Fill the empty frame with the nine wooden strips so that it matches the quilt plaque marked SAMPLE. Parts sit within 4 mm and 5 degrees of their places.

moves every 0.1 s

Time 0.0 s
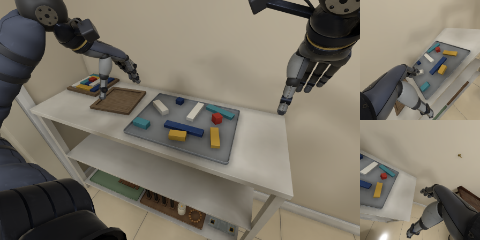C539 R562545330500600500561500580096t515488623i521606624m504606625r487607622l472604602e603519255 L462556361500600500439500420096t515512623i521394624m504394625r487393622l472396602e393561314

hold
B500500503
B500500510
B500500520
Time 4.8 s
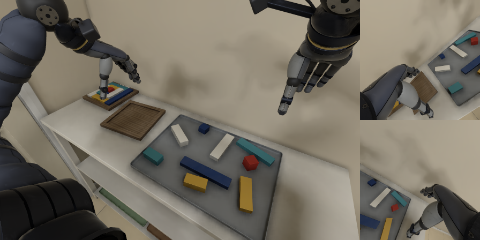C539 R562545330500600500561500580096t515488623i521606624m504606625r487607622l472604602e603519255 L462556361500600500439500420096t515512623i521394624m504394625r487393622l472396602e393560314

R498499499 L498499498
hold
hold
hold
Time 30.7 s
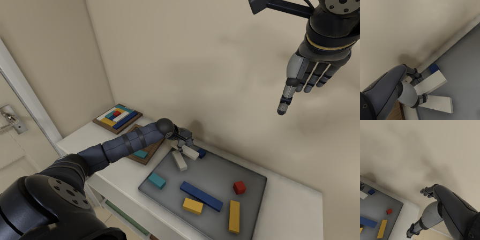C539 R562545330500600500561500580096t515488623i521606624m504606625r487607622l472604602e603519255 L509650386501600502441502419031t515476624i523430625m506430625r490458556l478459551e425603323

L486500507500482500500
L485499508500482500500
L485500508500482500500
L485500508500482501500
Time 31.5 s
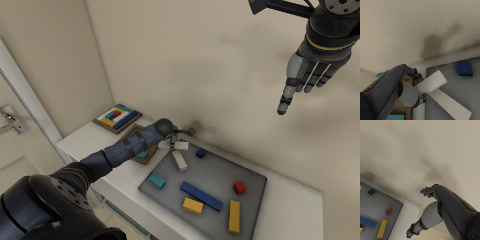C539 R562545330500600500561500580096t515488623i521606624m504606625r487607622l472604602e603519255 L495650393500600502494502400031t515476624i523430625m506430625r490458556l478459551e428609320

L485500508500482501500
L486500508500482500500
L486499508500482500500
L485499508500482501500e508501504
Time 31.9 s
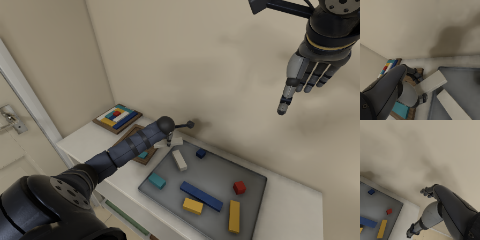C539 R562545330500600500561500580096t515488623i521606624m504606625r487607622l472604602e603519255 L489650397500600501521501402031t515476624i523430625m506430625r490458556l478459551e431611320

L485500508500482501500t500489497i500505499r500499499
L485500508500482500500
L485500508500481500500
L485500508500481500500
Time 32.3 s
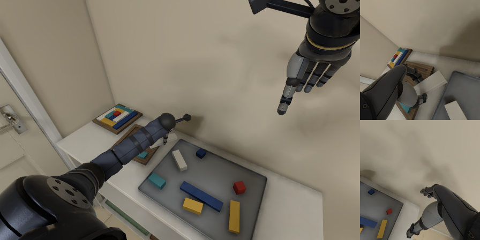C539 R562545330500600500561500580096t515488623i521606624m504606625r487607622l472604602e603519255 L482650401500600501548501412031t514476624i524430625m506430625r490457556l478459551e435611321

L486500508500482501500
L485500508500482501500
L485500508501482500500
L485501508500482500500
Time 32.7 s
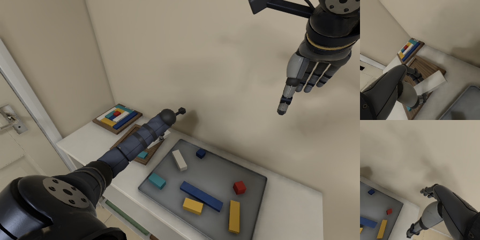C539 R562545330500600500561500580096t515488623i521606624m504606625r487607622l472604602e603519255 L475650404499600501571501429031t514476624i524430625m506430625r490457556l478459551e441612323

L486503508500482501500
L486504508500482501500
L486506507500481500500
L488509507500483500500
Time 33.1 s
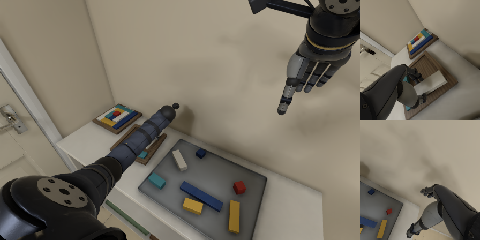C539 R562545330500600500561500580096t515488623i521606624m504606625r487607622l472604602e603519255 L469653408499600500588501452031t514476624i524430625m506430625r490457556l478459551e447611326

L491512505500489500500
L495513502501495501500
L498509500
L500503500500500500500
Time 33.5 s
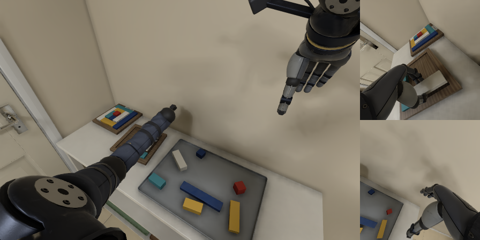C539 R562545330500600500561500580096t515488623i521606624m504606625r487607622l472604602e603519255 L467657409498600501591502458031t514476624i524430625m506430625r490457556l478459551e451611327

L500500500
hold
hold
L500501500500499500500
L499502500t501490498m499506498
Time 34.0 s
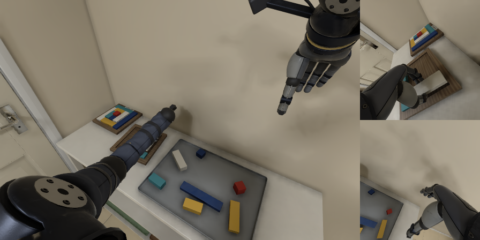C539 R562545330500600500561500580096t515488623i521606624m504606625r487607622l472604602e603519255 L467658409498600501591502459031t514476624i524430625m506430625r490457556l478459551e451611327

L500504500500499500500
L500506499
L500506499
L499506498
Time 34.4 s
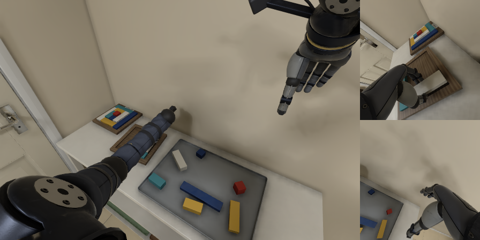C539 R562545330500600500561500580096t515488623i521606624m504606625r487607622l472604602e603519255 L467660409498600500591502460031t515476624i524430625m506430625r490457556l478459551e452611327

L500506499
L500505500
L500503500
hold
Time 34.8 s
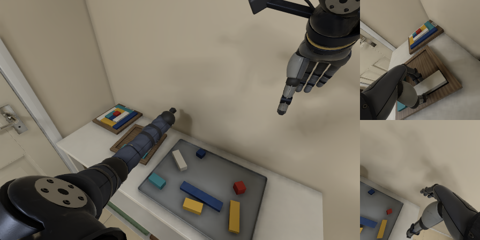C539 R562545330500600500561500580096t515488623i521606624m504606625r487607622l472604602e603519255 L467662408498600501591502460031t515476624i524430625m506430625r490457556l478459551e452612326

hold
hold
L501499499
L502500499500501500500t501492499i500504500m500504499
L502501499t500497500i500501500m500501500
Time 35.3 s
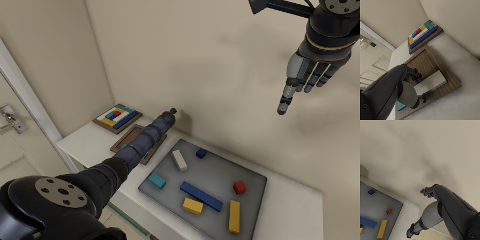C539 R562545330500600500561500580096t515488623i521606624m504606625r487607622l472604602e603519255 L467662408498600501591502459032t515477624i524430626m506430625r490457556l478459551e452612326

Lt500501500i500499500m500499500
L501500500t500502500i500498500m500498500
Lt500503500i500497500m500497500
Lt500503500i500497500m500497500
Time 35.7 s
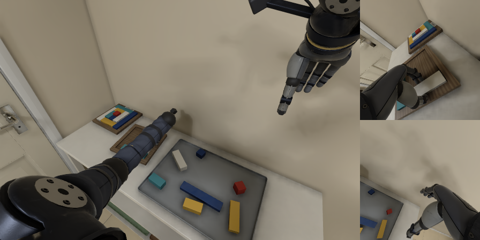C539 R562545330500600500561500580096t515488623i521606624m504606625r487607622l472604602e603519255 L468663408498600501591502459037t515479624i524427626m506427625r490457556l478459551e452612326

Lt500502500i500497500m500497500r500501502l500501501
L500499499t500503500i500497500m500497500r500502506l501503503
Lt500503500i500496500m500496500r500501504l501502505e496498501
L500497500r500503504
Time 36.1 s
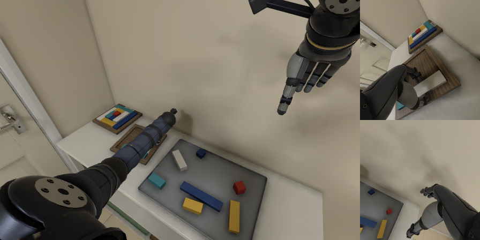C539 R562545330500600500561500580096t515488623i521606624m504606625r487607622l472604602e603519255 L467662408498600501591502459045t514483624i524423626m506423625r490459560l479461555e451612326

L500488500r500502504l500500502
L502481497500501500500t501501500l500500502
L507477487500505500500
L513478477500510500500r500500502l500500502
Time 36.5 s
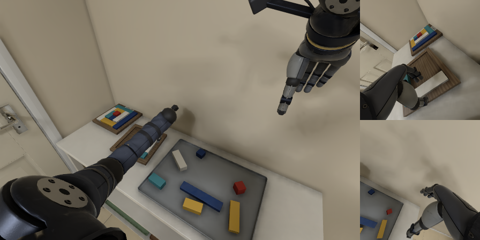C539 R562545330500600500561500580096t515488623i521606624m504606625r487607622l472604602e603519255 L470654404498600501589502454047t515484624i524422626m506422625r490461564l479461557e448612326

L517484470500514500500r500499501
L519492466500517500500r500499501l500500502
L520497465499518500500r500499501
L520500465499518500500e481505485
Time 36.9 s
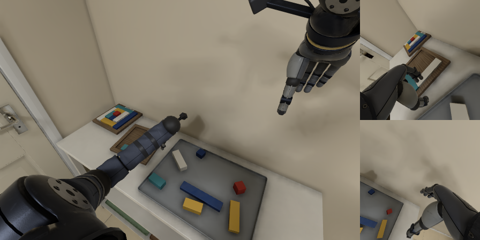C539 R562545330500600500561500580096t515488623i521606624m504606625r487607622l472604602e603519255 L478650390499600502574502433047t515484624i524422626m506422625r490460566l478461559e440616318

L520501466499518500500
L520501465499519500500
L520500465500519500500
L520500466500518499500
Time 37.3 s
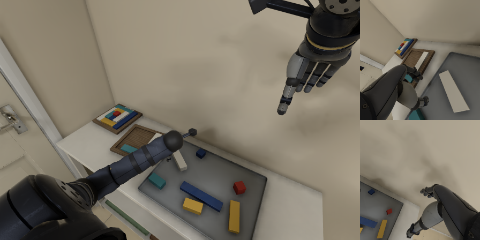C539 R562545330500600500561500580096t515488623i521606624m504606625r487607622l472604602e603519255 L487651374499600502552502415047t515484624i524422626m506422625r490460566l478461560e433617312

L520500466499518500500
L520500465499518500500
L521500465500518500500e490499494
L521500466500518500500
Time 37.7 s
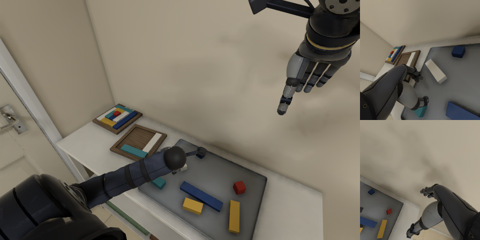C539 R562545330500600500561500580096t515488623i521606624m504606625r487607622l472604602e603519255 L496651359499600502527503404047t515484624i524422626m506422625r490460566l478461560e428618308

L520500466499518500500
L520500465499518499500
L520500465500518499500
L520500466500518500500
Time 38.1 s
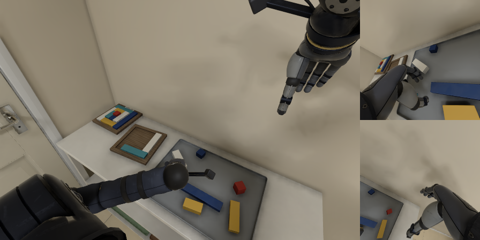C539 R562545330500600500561500580096t515488623i521606624m504606625r487607622l472604602e603519255 L505651344500600502499502400047t515484624i524422626m506422625r490460566l478461560e426618305

L520501465499519500500
L520502465499519500500e500500499
L519505467500517500500e501501499
L518508471500516499500
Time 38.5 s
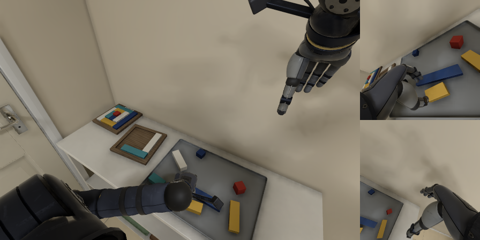C539 R562545330500600500561500580096t515488623i521606624m504606625r487607622l472604602e603519255 L514652329500600502472502404047t515484624i524422626m506422625r490460566l478461560e427619304

L512512480499510499500
L505513490499504500500
L501509496500501500500
hold
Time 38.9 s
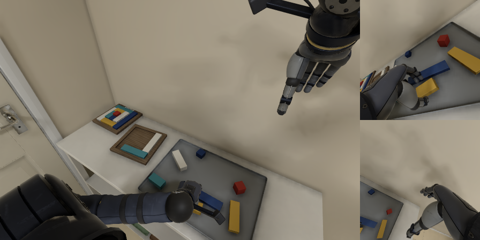C539 R562545330500600500561500580096t515488623i521606624m504606625r487607622l472604602e603519255 L516657324500600502466502406047t515484624i524422626m506422625r490460566l478461560e427620302

hold
hold
L500506500
L500512500500501500500
L500513500
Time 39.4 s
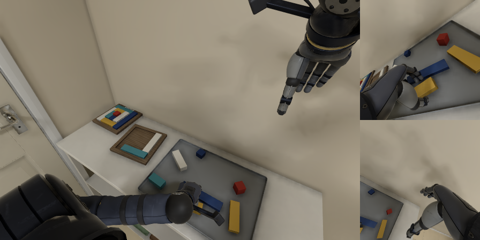C539 R562545330500600500561500580096t515488623i521606624m504606625r487607622l472604602e603519255 L516659325501600502465502406047t515484624i524422626m506422625r490460566l478461560e426620301

L500511500t500496500i500505500m500504500
L500507500t500488500i500512500m500512500
Li500512500m500512500
Lt500499500i499502500m500501500
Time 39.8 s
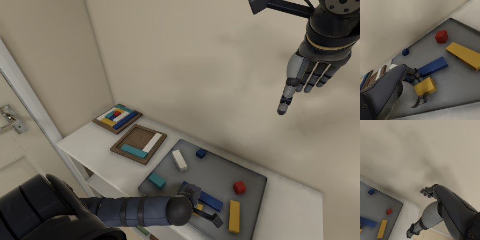C539 R562545330500600500561500580096t515488623i521606624m504606625r487607622l472604602e603519255 L516662325501600502465502406032t515477625i524431626m506430626r490460566l478461560e426621301

Lt500495499i499501499m500500499r500500499l501500499
Lt501490498i499503499m500502498r500500497l501500497
Lt501489498i500505499m500504498
Lt501489497i499507498m500507498r500500497l501500497
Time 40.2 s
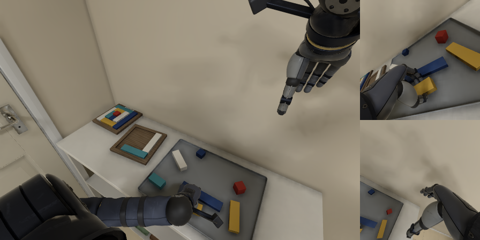C539 R562545330500600500561500580096t515488623i521606624m504606625r487607622l472604602e603519255 L516662325501600502465502406032t515476624i524430626m506429625r491460563l479461557e426621301

Lr500500497l501499497
hold
Lt501488498i500506499m500505499r499500497l500500498
L500498500l500500498
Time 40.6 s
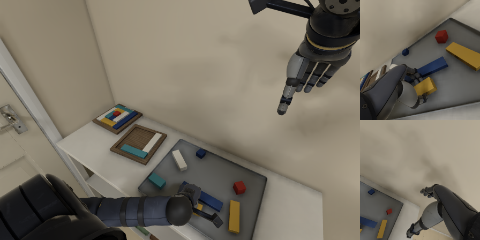C539 R562545330500600500561500580096t515488623i521606624m504606625r487607622l472604602e603519255 L516662325501600502465502406031t515477624i524431625m506430625r490460560l479460554e426621301

L500489500r500499497l500500498
L498478502
L491470510r500499498l500499499
L482468521e484479520
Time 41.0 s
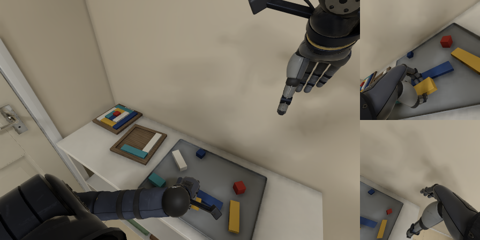C539 R562545330500600500561500580096t515488623i521606624m504606625r487607622l472604602e603519255 L513652328501600502465502406031t515476624i524431625m506430625r490459557l479460552e424619303

L473477531e472468522
L467489539500501500500r499499499l500499499
L464496541
L463498541
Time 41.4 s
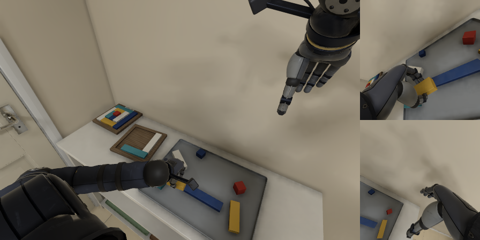C539 R562545330500600500561500580096t515488623i521606624m504606625r487607622l472604602e603519255 L499648345501600502464502407031t515476624i524431625m506430625r490458556l478459551e410602311

L464499541500501500500
L464500541
L464500542
L464500542e487449512
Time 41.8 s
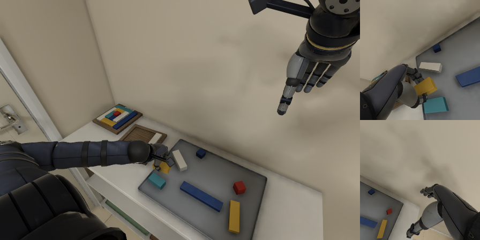C539 R562545330500600500561500580096t515488623i521606624m504606625r487607622l472604602e603519255 L483648363501600501463502407031t515476624i524431625m506430625r490458556l478458551e399581315

L464500541500501500500e493449513
L464499541
L465499541
L465499541
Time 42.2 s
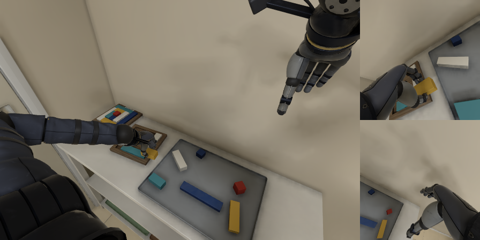C539 R562545330500600500561500580096t515488623i521606624m504606625r487607622l472604602e603519255 L467648382501600501462501407031t515476624i524431625m506430625r490458556l478458551e398561320

L464500542501501500500
L464502541
L468507537
L474512530
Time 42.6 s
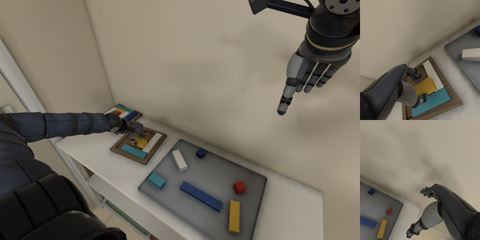C539 R562545330500600500561500580096t515488623i521606624m504606625r487607622l472604602e603519255 L452650399501600501461502408031t515476624i524431625m506430625r490458556l478458551e398562320

L485516517
L495515507
L499510501
L500503500
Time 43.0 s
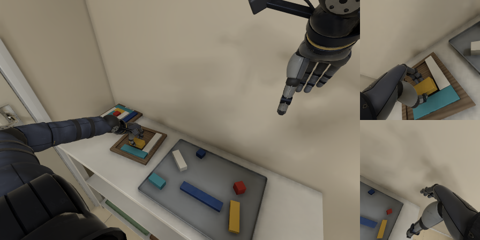C539 R562545330500600500561500580096t515488623i521606624m504606625r487607622l472604602e603519255 L449655402501600502461502408031t515476624i524431625m506430625r490458556l478458551e399572319

hold
hold
hold
L500501500500501500500
L500503500
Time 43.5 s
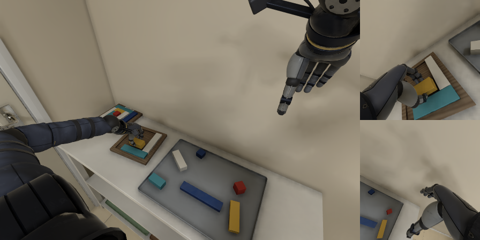C539 R562545330500600500561500580096t515488623i521606624m504606625r487607622l472604602e603519255 L449655402501600502460502408031t515476624i524431625m506430625r490458556l478458551e399573319

L500505500500501500500
L500505500
L500505500
L501506500
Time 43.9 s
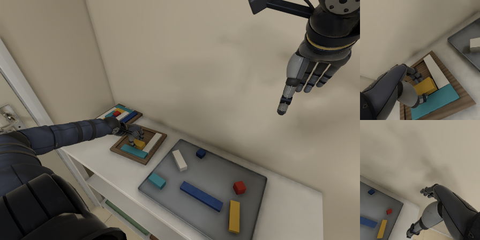C539 R562545330500600500561500580096t515488623i521606624m504606625r487607622l472604602e603519255 L449658402501600502460502408031t515476624i524431625m506430625r490458556l478458551e400575319

L501506500
L500505499
hold
hold
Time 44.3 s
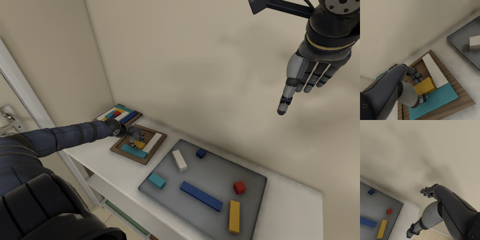C539 R562545330500600500561500580096t515488623i521606624m504606625r487607622l472604602e603519255 L449660402501600502460502408031t515476624i524431625m506430625r490458556l478458551e400577318

L500500500
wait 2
L500500499
L501500498t501491498i499504499m500504499r500499500
L501500498t500497500i500502500m500501500
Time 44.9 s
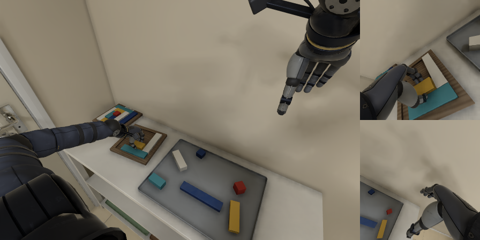C539 R562545330500600500561500580096t515488623i521606624m504606625r487607622l472604602e603519255 L450660402501600502460502408031t515476624i524430625m506430625r490458556l478458551e400577318

Lt500501500i500499500m500499500r500501500
Lt500502500i500498500m500498500r500501500
Lt500503500i500497500m500497500
Lt500504500i500496500m500496500
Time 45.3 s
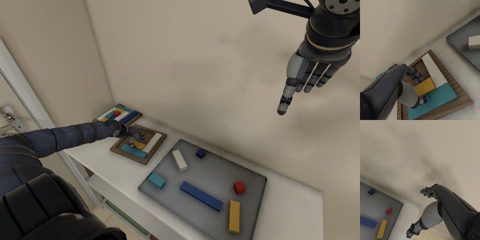C539 R562545330500600500561500580096t515488623i521606624m504606625r487607622l472604602e603519255 L450660401501600502460502408037t515479625i524428626m506427626r490459556l478458551e400577318

Lt500503500r500501502l500501502
Lr500501503l500501503
Lt500503500i500497500m500497500r500501507l501503504
L500499499l501501505
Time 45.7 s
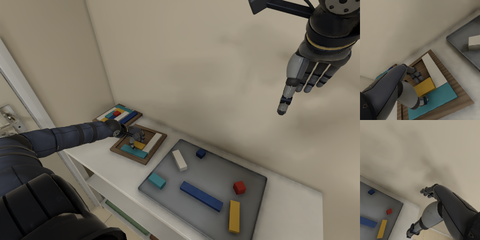C539 R562545330500600500561500580096t515488623i521606624m504606625r487607622l472604602e603519255 L450660401501600502460502408044t515483625i524424626m506423626r490460562l478461555e400577318

L500497499r500500504
L501489499r500500502l500500503
L504482497r500500502
L515480488500501500500r500500502l500500502
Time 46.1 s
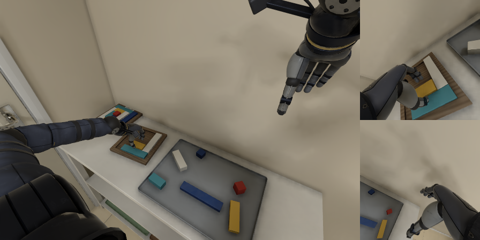C539 R562545330500600500561500580096t515488623i521606624m504606625r487607622l472604602e603519255 L451655400501600502460502408047t515484625i524423626m506422626r490460565l478461558e399573319

L527483477
L535489470500502500500
L539496467
L540499466499502500500
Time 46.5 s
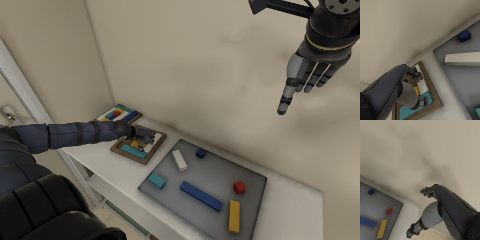C539 R562545330500600500561500580096t515488623i521606624m504606625r487607622l472604602e603519255 L467651387501600502458502409047t515484625i524423626m506422626r490460566l478461560e398570318

L539500466499503500500
L540500466
L540500466500502500500
L540499466500503500500
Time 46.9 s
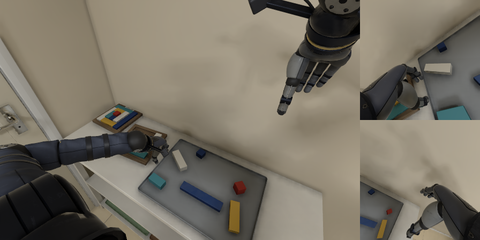C539 R562545330500600500561500580096t515488623i521606624m504606625r487607622l472604602e603519255 L484651372500600502454502411047t515484625i524423626m506422626r490460566l478461560e401584315

L540500465
L540501466500502500500
L540500466500503499500
L540500466500503499500
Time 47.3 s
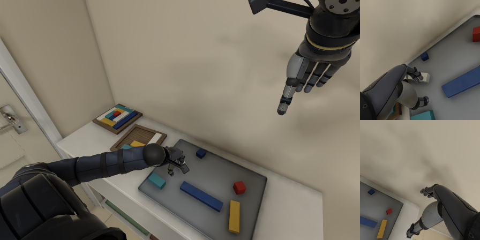C539 R562545330500600500561500580096t515488623i521606624m504606625r487607622l472604602e603519255 L502651357501600502451502413047t515484625i524423626m506422626r490460566l478461560e409599313

L540500466500502500500
L540501466500502500500
L539503466499502500500
L534509470500502500500e531524494
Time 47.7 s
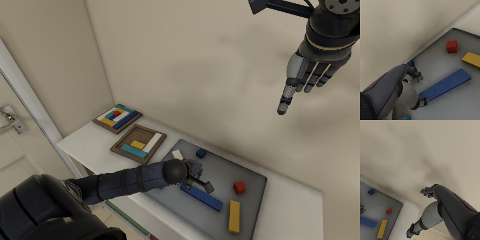C539 R562545330500600500561500580096t515488623i521606624m504606625r487607622l472604602e603519255 L519652342501600501449502414047t515484625i524423626m506422626r490460566l478461560e424614310

L528514476500502500500
L516517486
L506516494
L501510498
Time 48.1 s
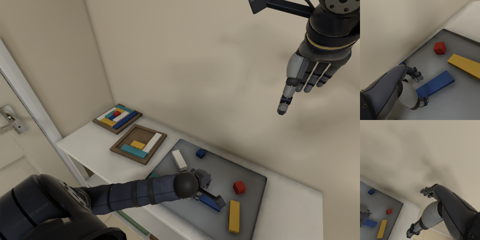C539 R562545330500600500561500580096t515488623i521606624m504606625r487607622l472604602e603519255 L525659337501600501448502415047t515484625i524423626m506422626r490460566l478461560e431620307

hold
hold
hold
L500506500500501500500
L499512500
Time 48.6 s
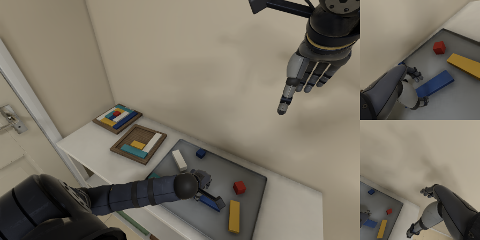C539 R562545330500600500561500580096t515488623i521606624m504606625r487607622l472604602e603519255 L525660337501600501447502415047t515484625i524423626m506422626r490460566l478461560e431620306

L499513500
L500511500t500495500i500505500m500505500
L500507500t500488500i500512500m500513500
Lt500488500i500512500m500513500
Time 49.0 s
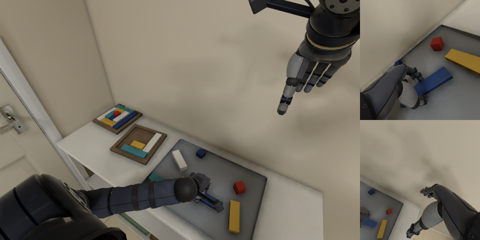C539 R562545330500600500561500580096t515488623i521606624m504606625r487607622l472604602e603519255 L525665337501600501447502415036t515479625i524428626m506428626r490460566l478461560e431621305

Lt500497499i499502499m500502499
Lt501492498i499502499m500501498r500500498l501500498
L500501500t501487496i499504498m500503497r500500497
Lt501489498m500505498r500500497l501500497
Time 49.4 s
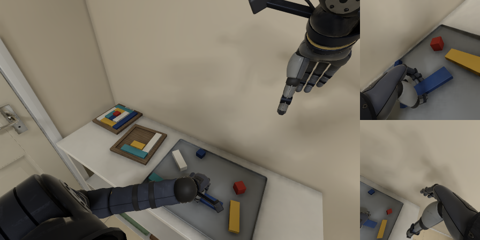C539 R562545330500600500561500580096t515488623i521606624m504606625r487607622l472604602e603519255 L525665337501600501447502415032t515476624i524430625m506430625r490460564l479461558e431621305

Lt501489498i499507499m500506499r500500497
Lr500500497l501500498
Lr500500497l501500498
hold
